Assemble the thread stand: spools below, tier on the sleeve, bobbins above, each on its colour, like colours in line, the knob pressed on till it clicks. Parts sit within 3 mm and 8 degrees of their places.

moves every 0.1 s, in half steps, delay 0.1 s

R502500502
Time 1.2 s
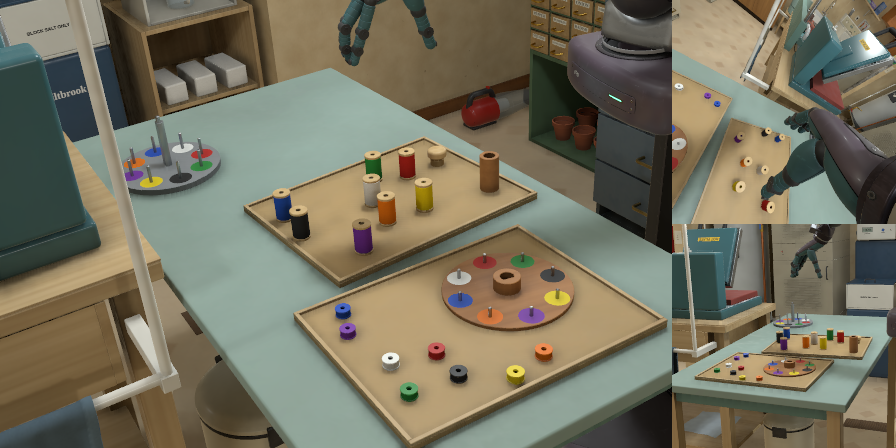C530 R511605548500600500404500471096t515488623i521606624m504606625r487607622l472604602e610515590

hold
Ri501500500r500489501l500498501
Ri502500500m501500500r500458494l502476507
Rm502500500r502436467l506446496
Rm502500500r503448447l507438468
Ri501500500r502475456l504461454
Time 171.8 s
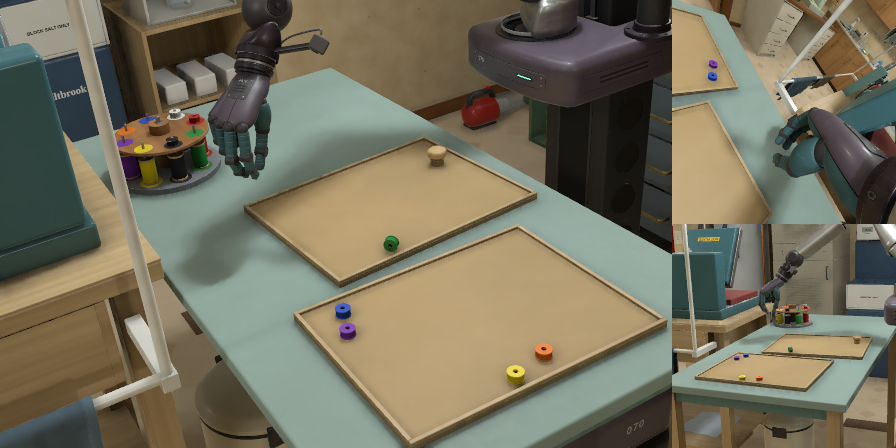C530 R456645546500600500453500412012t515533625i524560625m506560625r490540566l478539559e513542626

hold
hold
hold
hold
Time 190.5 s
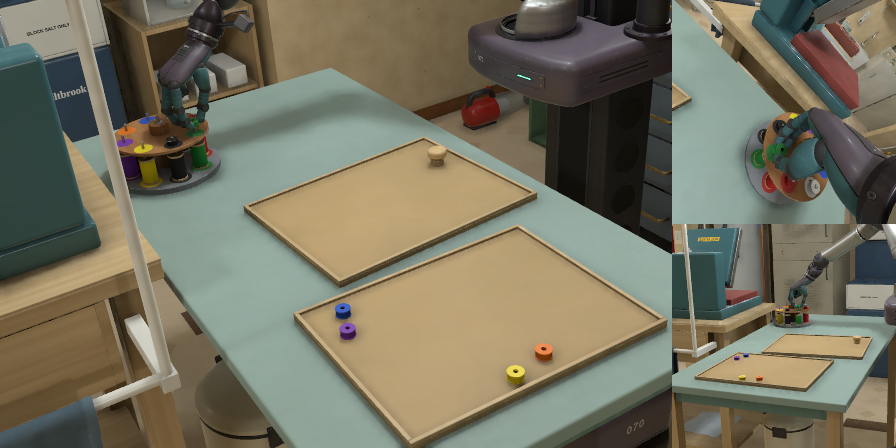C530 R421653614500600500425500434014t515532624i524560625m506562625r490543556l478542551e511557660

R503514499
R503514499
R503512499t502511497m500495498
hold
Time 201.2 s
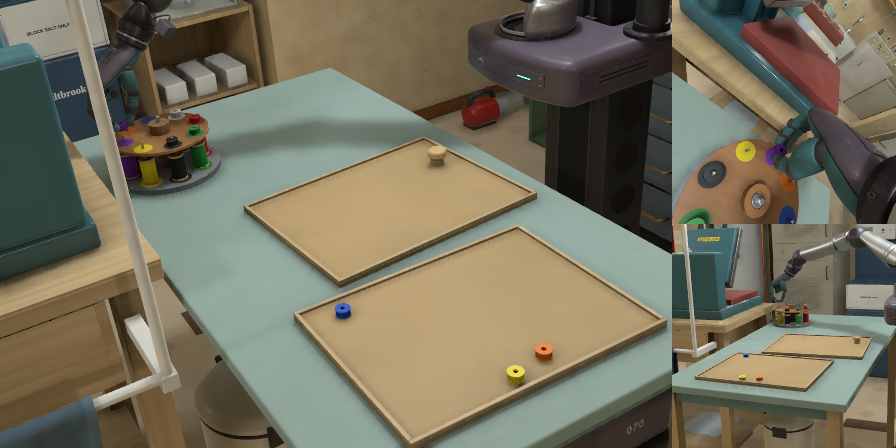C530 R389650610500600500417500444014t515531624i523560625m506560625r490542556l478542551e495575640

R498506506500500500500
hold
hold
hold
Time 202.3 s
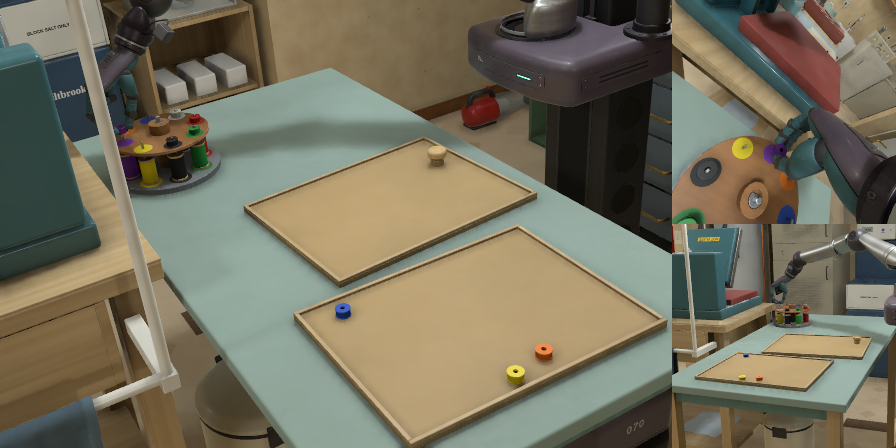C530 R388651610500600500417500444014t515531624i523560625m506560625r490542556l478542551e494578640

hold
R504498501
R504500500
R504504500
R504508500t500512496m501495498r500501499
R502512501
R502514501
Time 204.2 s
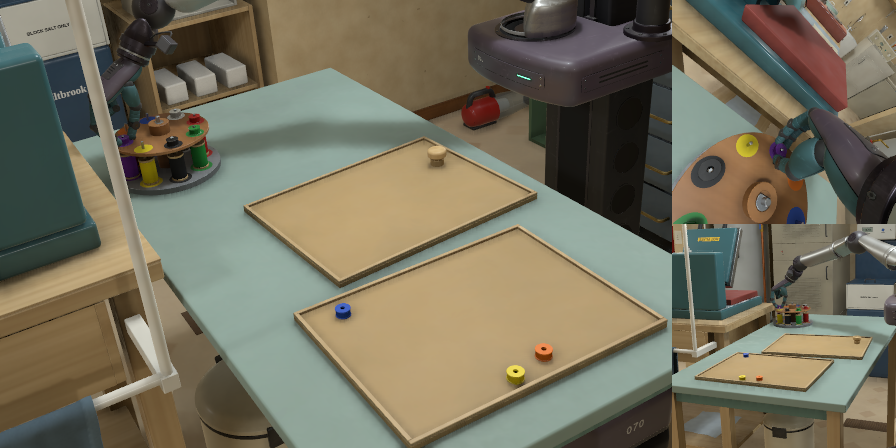C530 R388656610500600500417500444015t515531624i524560625m507561625r490543556l478542551e494580640

R503492499t500496500i500505500m500505500
R506472496500498500500t500494500i500507500m500507500r500499502l500499502
R513452488500494500500t500496500r500499504l500499503
R537444459500488500500r500497505l501497504
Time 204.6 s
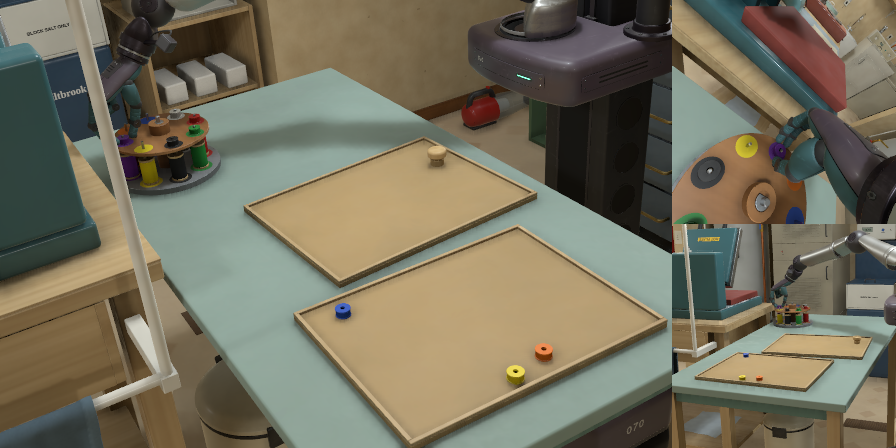C530 R389654610500600500417500444026t515526624i524567625m507567625r490542557l478541552e494578640

R564450428500480500500m499501500r500499506l501499505
R584466402500474500500l500500503
R593480392500472500500r500500504l500500503
R597490387500472500500
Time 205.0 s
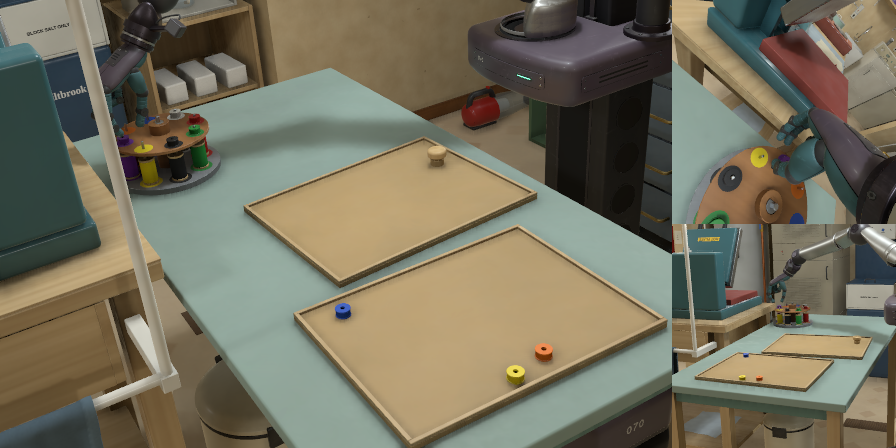C530 R396648601500600500423500437029t515525624i524569625m506569625r490541563l479540557e498569641

R597496387500472500500r500500502l501499502
R597498385500472500500
R597498385498470499500r500500501
R597498385498470499500l500500501
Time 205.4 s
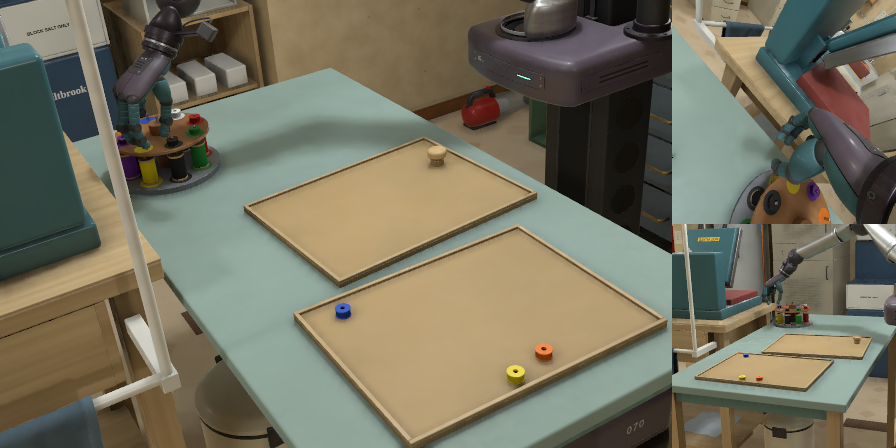C530 R413647581499600500435500424029t515524624i524569625m506569625r490540566l479539559e502558637

R597498387500470500500
R597498387500472500500
R597498385500472500500
R597498387500472500500
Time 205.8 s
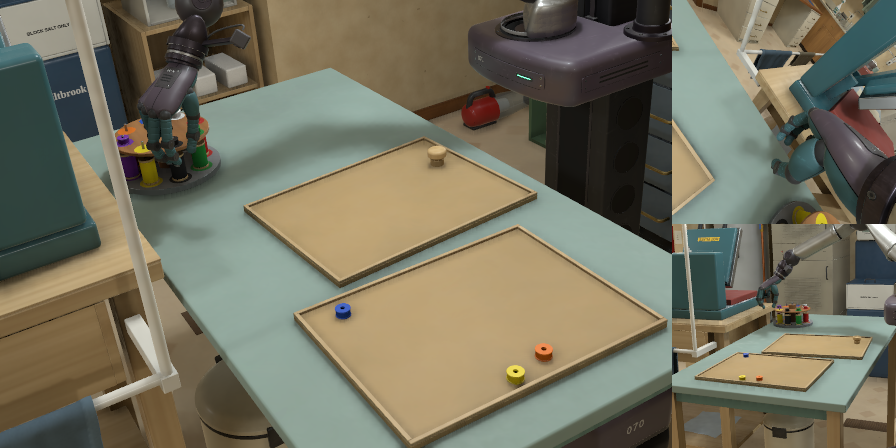C530 R428647562499600500448500414029t515524624i524569625m506569625r490540566l479539560e504554632

R597498387500470500500
R597498387500470500500
R597498387500472500500
R597500387500472500500
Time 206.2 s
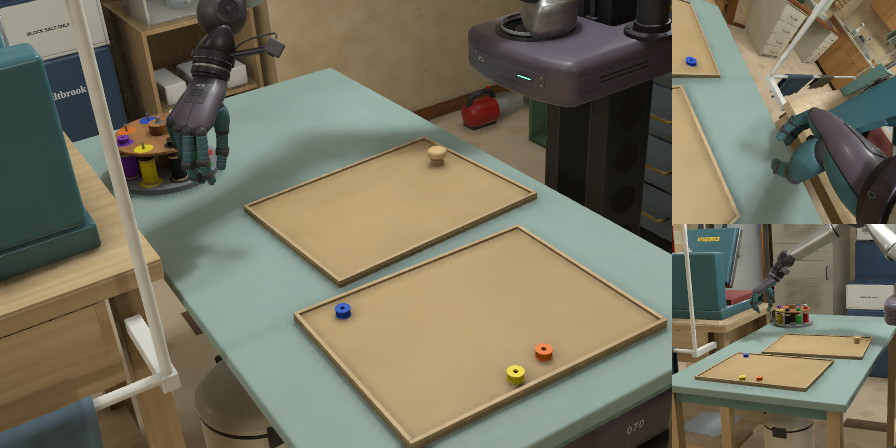C530 R441647546499600500461500408029t515524624i524569625m506569625r490540566l479539560e505552627

R597500387499472497500
R597498387499472497500e498510444
R595498386498472499500
R594498388500470500500
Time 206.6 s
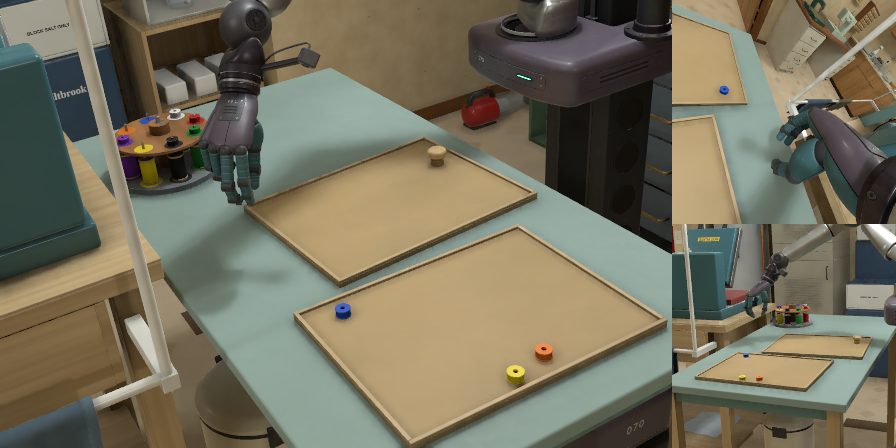C530 R459647525500600500478500403029t515524624i524569625m506569625r490540566l479539560e506552615

R596500389500470500500
R596510389500470500500
R593524392500472500500
R584550402500476500500
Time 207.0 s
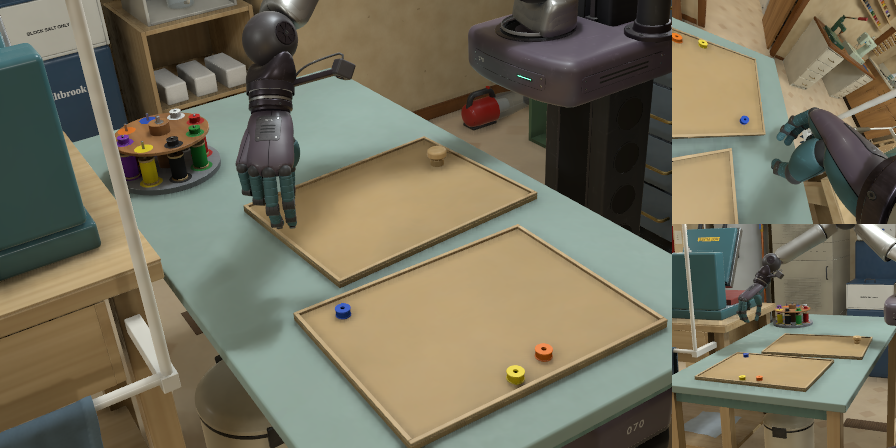C530 R472647509500600500492500400029t515525624i524569625m506569625r490540566l479539560e506554607

R572574416500480500500
R553590439497486501500
R536594460
R520582480
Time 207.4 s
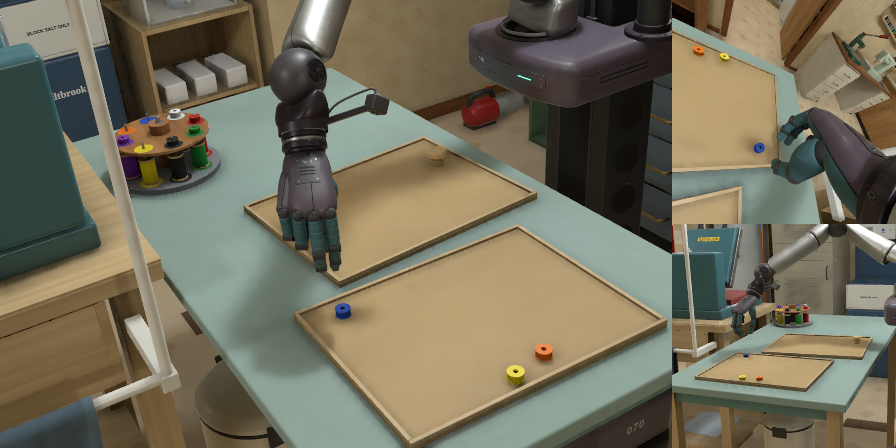C530 R485659493500600500505500400029t515525624i524569625m506569625r490540566l479539560e505565593

R509564493
R503538499500500500500
hold
hold
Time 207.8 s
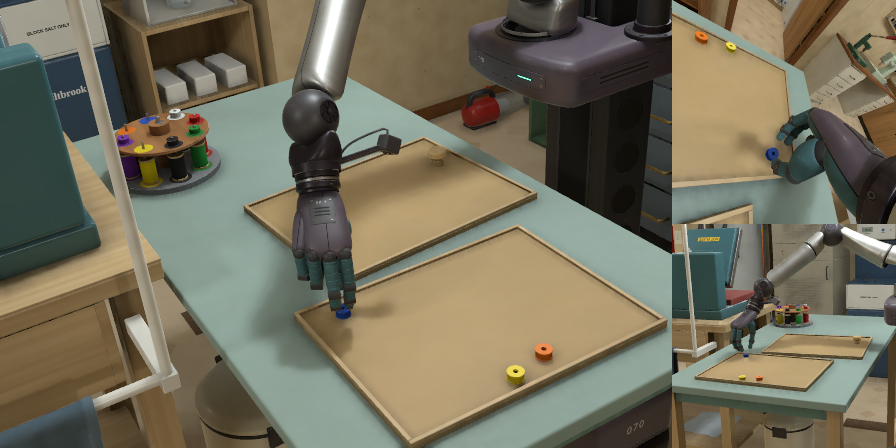C530 R486669491500600500506500400029t515525624i524569625m506569625r490540566l479539560e504570590

hold
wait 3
R500498506
hold
hold
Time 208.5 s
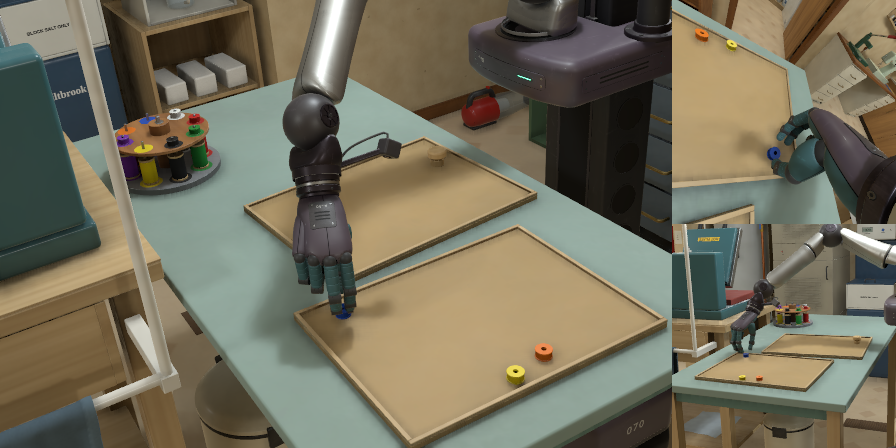C530 R486670491500600500506500400029t515525624i524569625m506569625r490540566l479539560e504570590

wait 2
R499508502
R499516502
R499524504
R501522503t500504500i500495500m500495500
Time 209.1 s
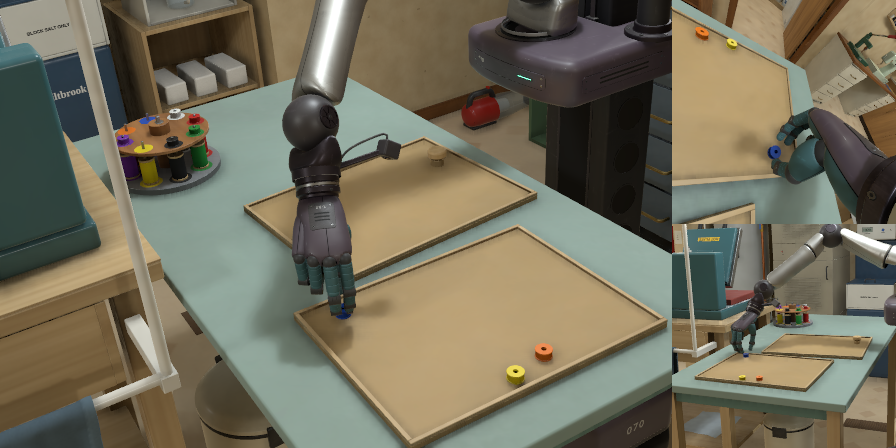C530 R486671492500600500506500400029t515525624i524569625m506569625r490540566l479539560e503571590

R501518503
R501510503i500495500m500495500
R501504503t500503500i500495500m500495500
Rt500503500
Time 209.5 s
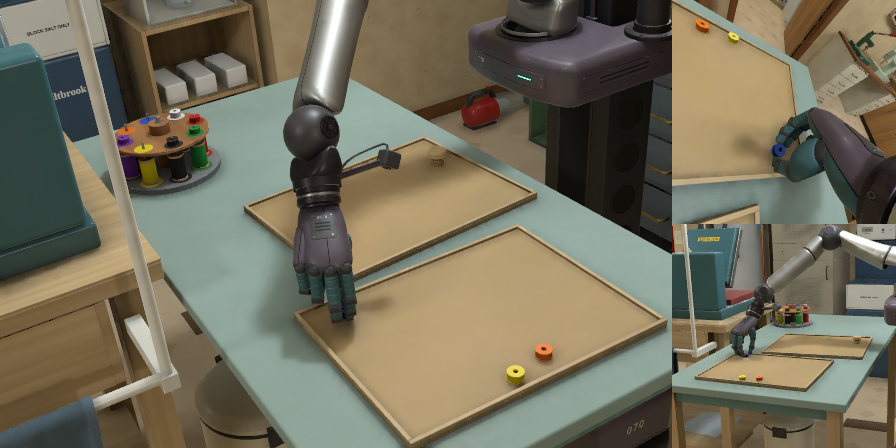C530 R486674492500600500506500400021t515528624i524563625m506564625r490540566l479539560e502573589

Rt500503500
Rt501500500
Rt501504499i499497499m500497499r500500499l500500499
Rt501509497i499495498m500495497r500500497l501500497
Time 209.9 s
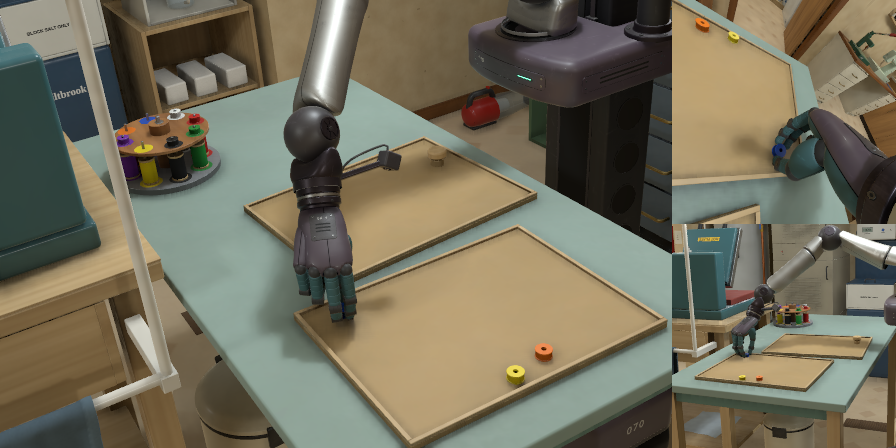C530 R486674492500600500506500400017t515529624i524561626m506561626r490540566l479539560e502573589

Rt501512497i499494498
Rr500500497l501501497
R501484503500502500500t501512497i499494498m500495499r500500497l501500497
R501458503500504500500t501511497
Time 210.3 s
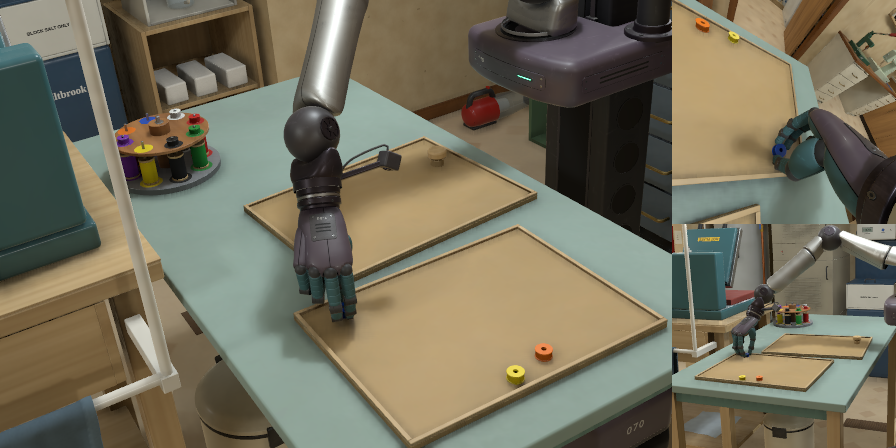C530 R486675492500600500506500400014t515531624i524560625m506560624r490540563l479539557e502573589

R497422507500508500500r500500497l500500498
R492388516500514500500
R478370535500518500500r500500497l500500498
R465370557500520500500
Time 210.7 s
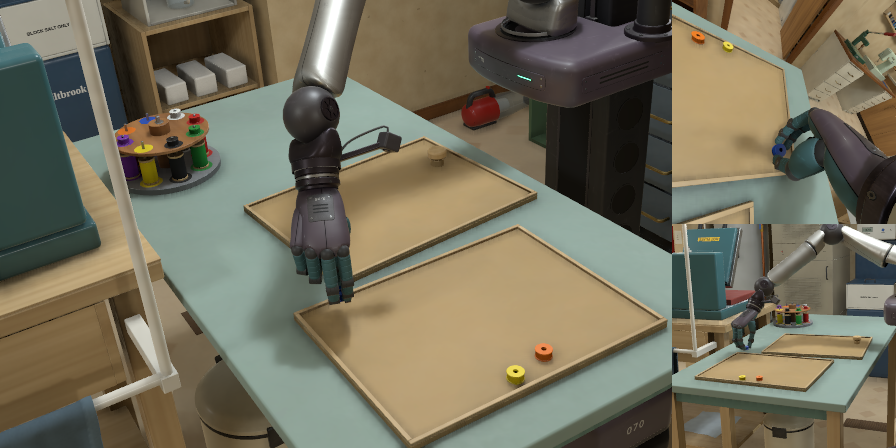C530 R486665492500600500502500400014t515531624i524560625m506560625r491540560l479539554e505566591

R450392581500522500500r499501498l500501498
R437420602500522500500
R427450618500522500500
R422472627500520500500r500501499l500501499
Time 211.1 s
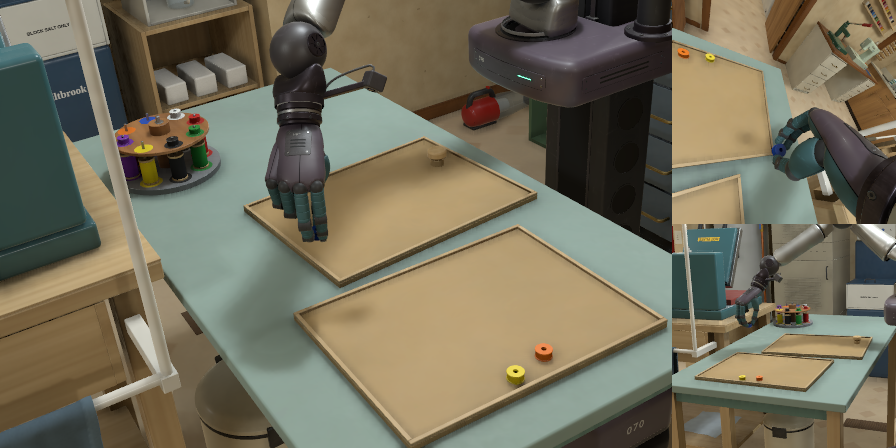C530 R479647503500600500490500400014t515531624i524560625m506560625r490541557l479540552e510551601

R421488630500520500500
R420496632500522500500
R420498632500522500500t500511497r500502499l500501500
R418498631500522500500
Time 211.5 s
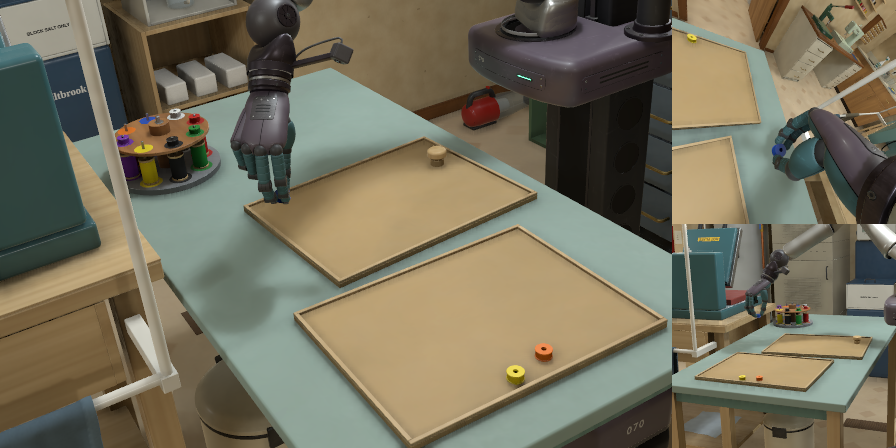C530 R466643523500600500479500402014t515531624i524560625m506560625r490541557l478541551e510547616

R418498631500522500500
R418500631500522500500
R420500632501522498500
R418498631500522500500
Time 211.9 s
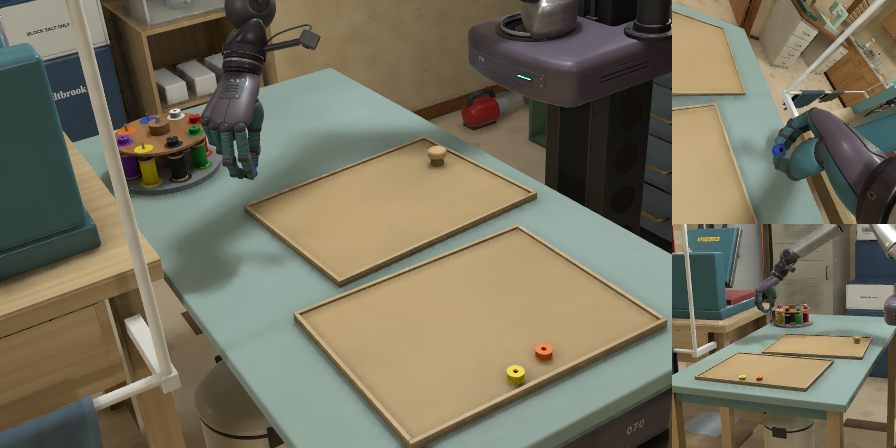C530 R453643544500600500467499406014t514531624i524560625m506560625r490543556l478542551e509547629

R418498631502522501500
R419498630502522501500
R421500630502522501500
R421498630500520500500
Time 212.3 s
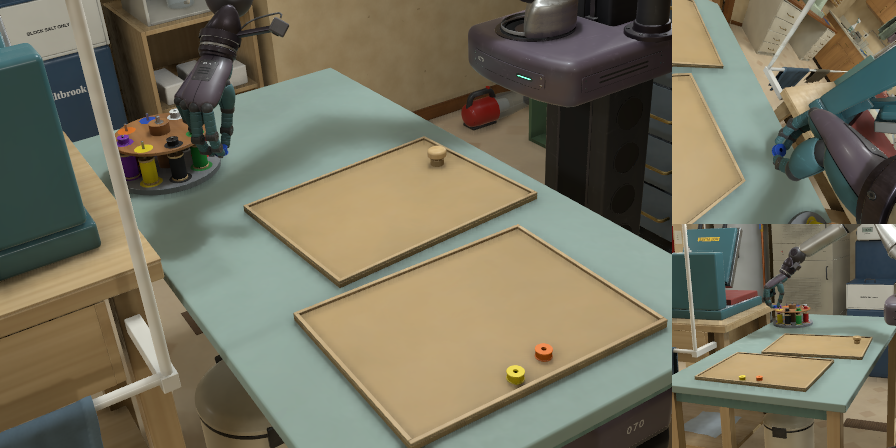C530 R439643565500600500455500411014t514531624i524560625m506560625r490543556l478542551e509549639

R420498632500522500500
R421498630500522500500
R419498630500522500500
R419500630500522500500e486544544
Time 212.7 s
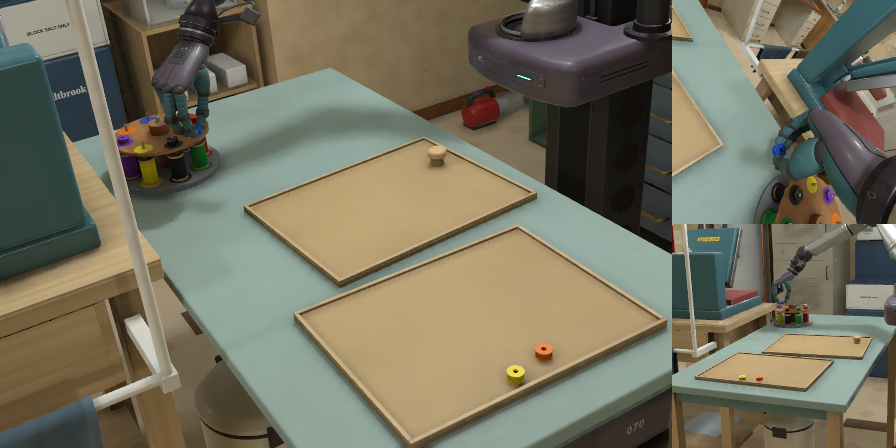C530 R426643586500600500445500417014t514531624i524560625m506560625r490543556l478542551e509553648

R419500630500522500500e485546539
R421500630502522501500
R421500630501522503500
R421504630501522503500
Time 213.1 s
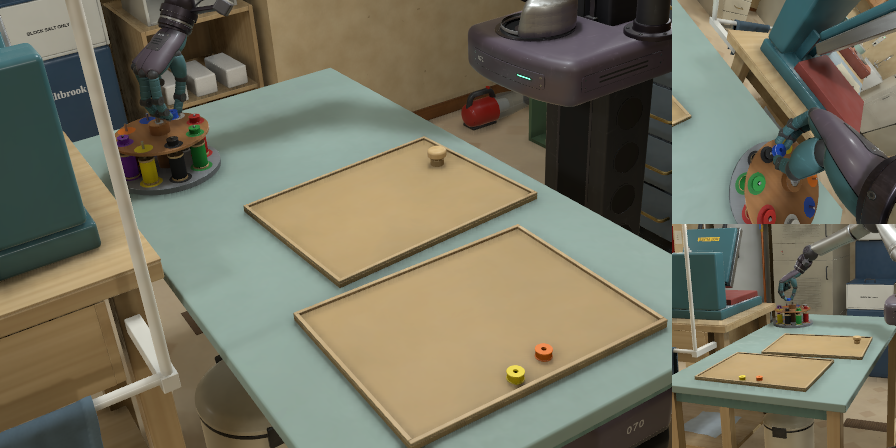C530 R412644607500600500435500424014t514531624i524560625m506560625r490543556l478542551e507560654

R424512621499520502500
R433522607500516500500
R449530583
R466536556
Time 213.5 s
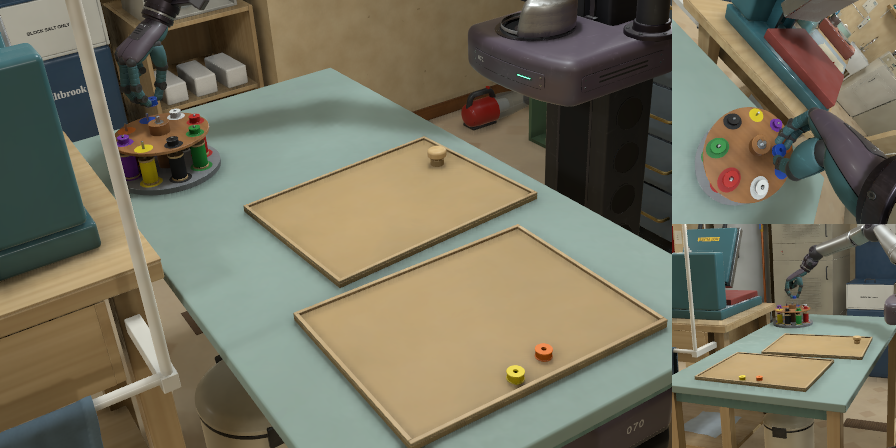C530 R400645627500600500427500432014t514531624i524560625m506560625r490543556l478542551e502570657

R482532532t502511497m500494497
hold
hold
hold
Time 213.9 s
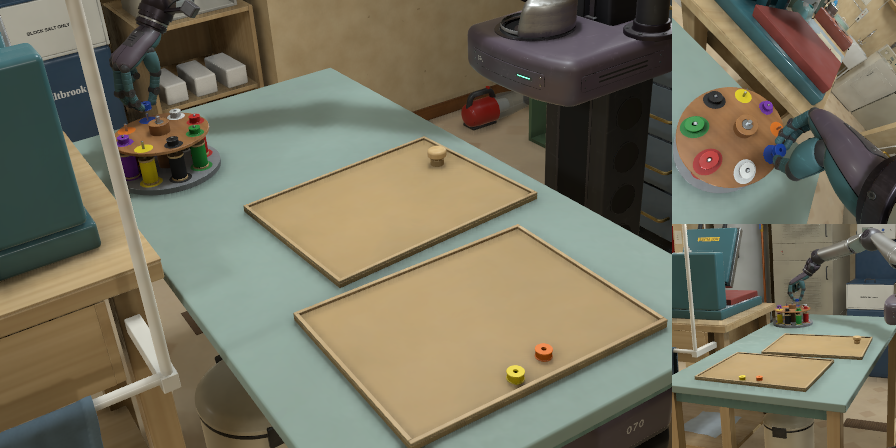C530 R395651634500600500426500433014t515531624i524560625m507560625r490543556l478542551e499578657

hold
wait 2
R503498497
R504498495
hold
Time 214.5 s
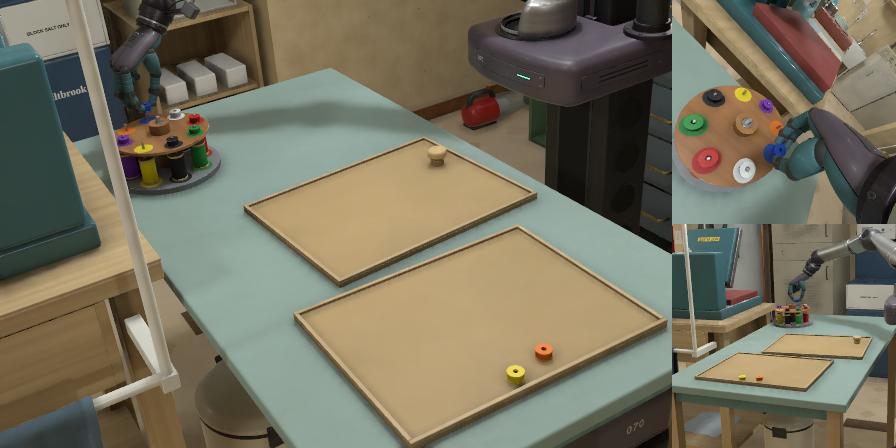C530 R395651634500600500426500433014t515531624i524560625m507560625r490543556l478542551e499578657

hold
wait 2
R502500501
R502502501
R502504501
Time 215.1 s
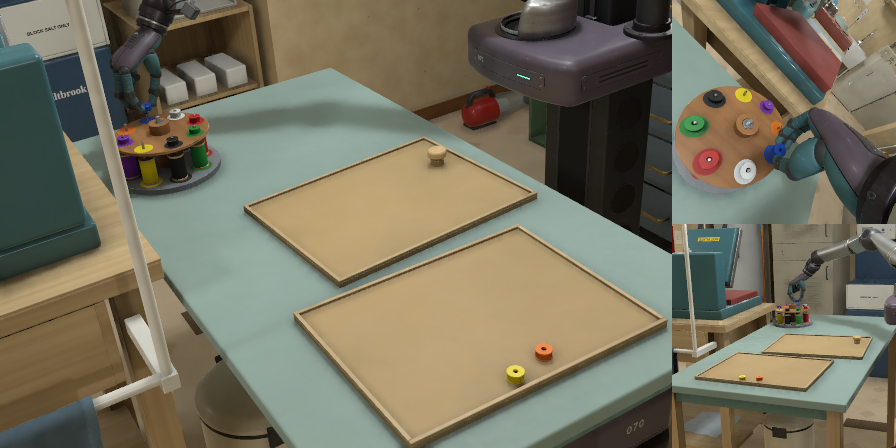C530 R395651634500600500426500433014t515531624i524560625m507560625r490543556l478542551e499578657

R502506501
R502508501
R502510501
R503512499
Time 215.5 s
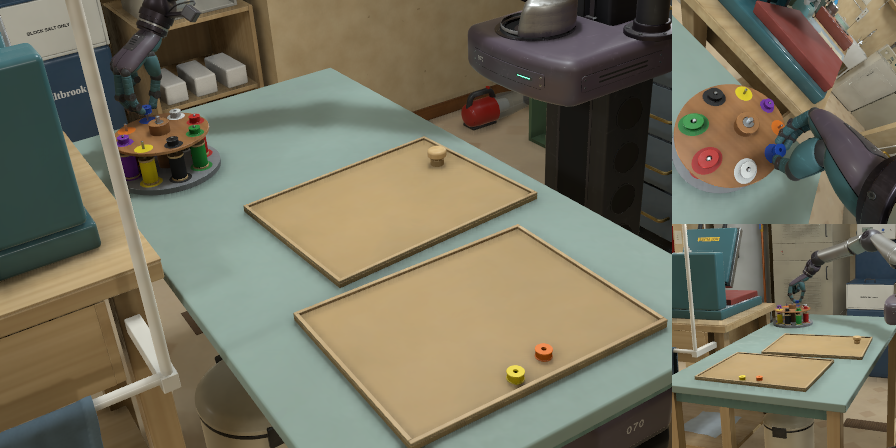C530 R395653634500600500426500433014t515531624i524560625m507560625r490543556l478542551e499579657

R503512499
R503514499
R503514499
R503510499
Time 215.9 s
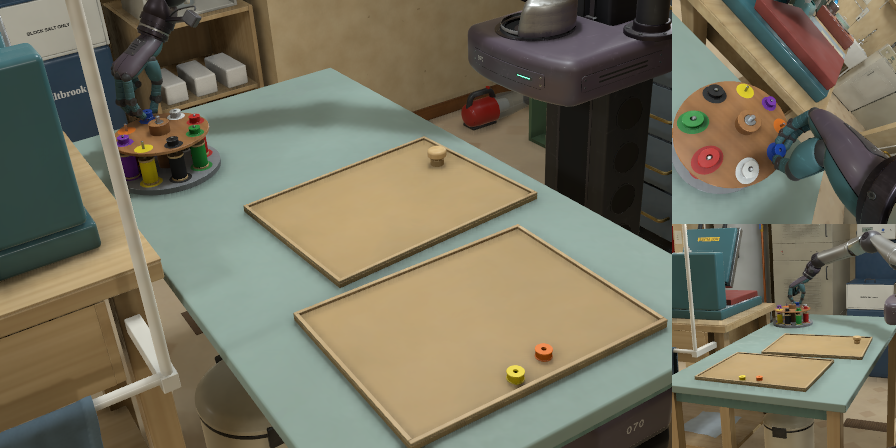C530 R395655634500600500426500433014t515531624i524560625m507560625r490543556l478542551e499580657

hold
hold
hold
Rt500509497i499496499m499496498
Rt500504499i500498499m500498499
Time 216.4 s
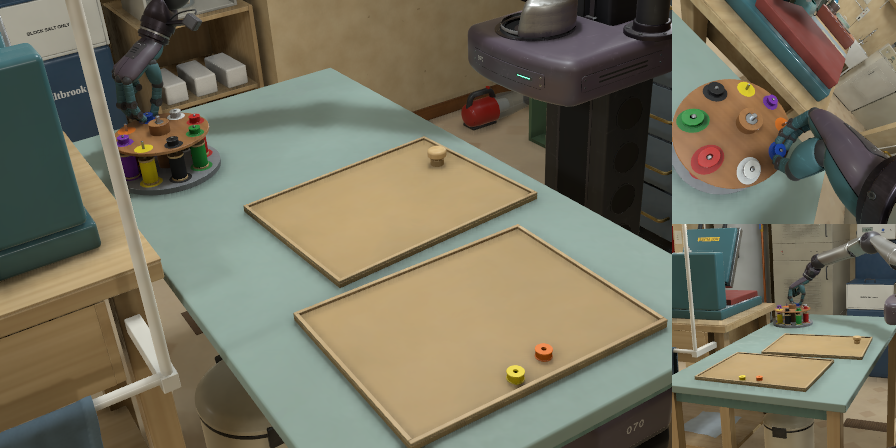C530 R395656634500600500426500433014t515531624i524560625m507560625r490543556l478542551e498581657

R503496499t500499500i500501500m500501500
R503492499t500497500i500503500m501503500
R506470496t500495500i500505500m500505500
R513448488t500494500i500507500m500509500r500500503l500500502
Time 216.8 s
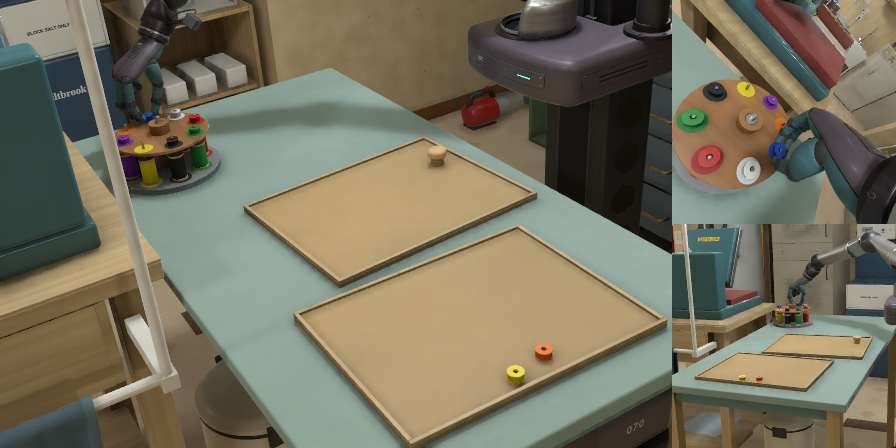C530 R395656634500600500426500433019t515528624i524562625m507562625r490543556l478542551e498581657

R536436460t500497500m500506500r500499504l501498505
R565440431r500496505l500499503
R588456405500498500500r500498505l501498505
R601474393r500500504
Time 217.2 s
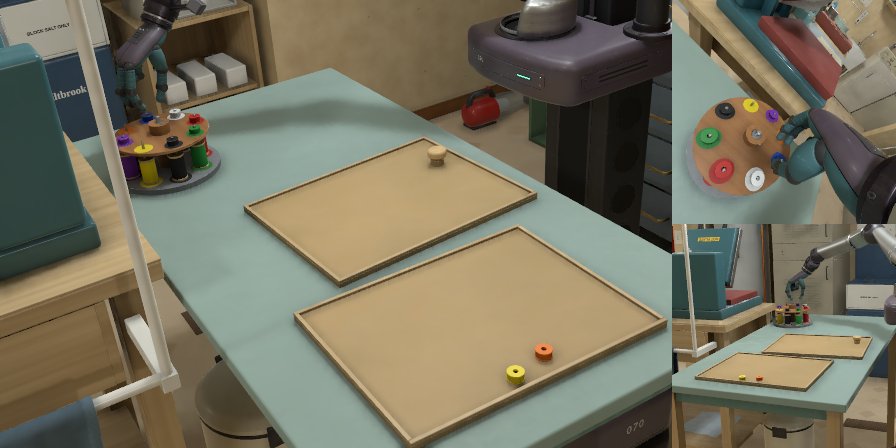C530 R402646625500600500426500433029t515525624i524569625m507569625r490540561l478540555e504566657

R605488388500496500500r500501503l501499504
R605496386r500500502l500500502
R605498386r500500502
R605498386498498499500r500499501l500500501
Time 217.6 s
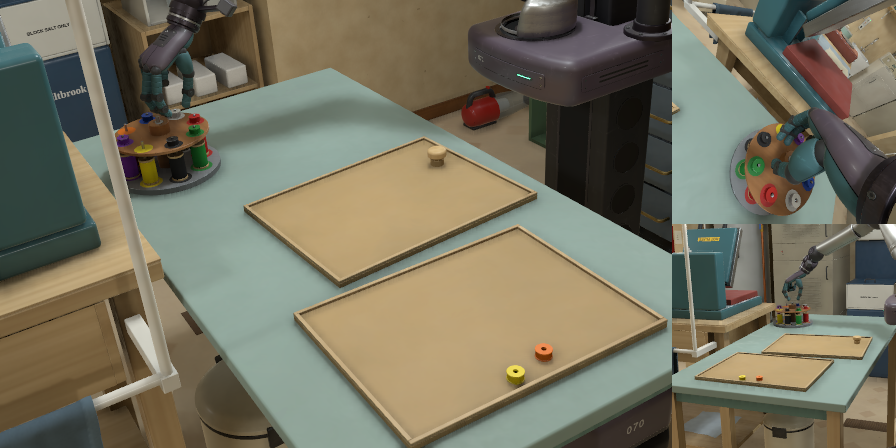C530 R417645610499600500427500432029t515525624i524569625m507569625r490541565l479539559e510555655

R605498386498496499500r500499501
R605498386
R605498386500496500500
R605498386
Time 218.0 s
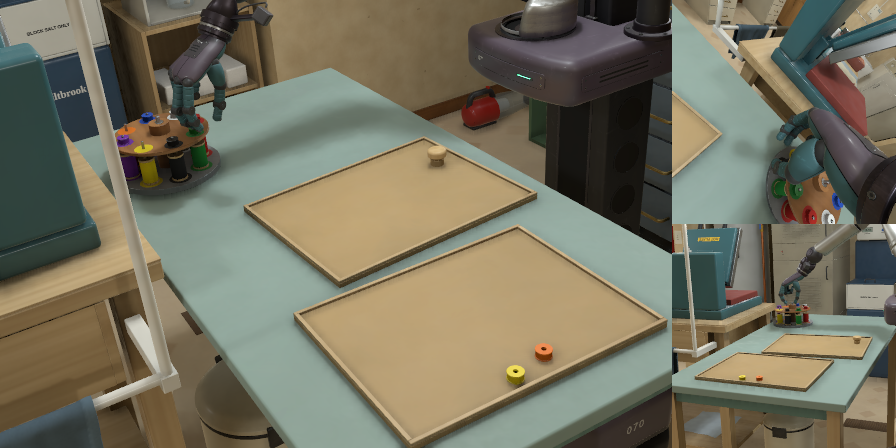C530 R435645589500600500428499431029t515525624i524569625m507569625r490540566l479539560e517542645

R605498386
R605500388500498500500
R603498387500496500500
R603498387
